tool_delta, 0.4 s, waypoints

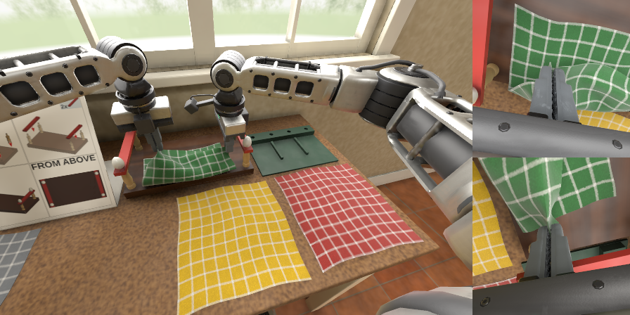R -21 324 405, -3 99 11, -30 -12 95, 3. L -203 296 373, -3 99 11, 95 0 30, 2. Base. Head -18 42. Camera 408, 0 67 74, 100 0 0

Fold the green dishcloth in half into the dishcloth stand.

R502518513500500500503 L523498523500500500498 B500500500 E503498
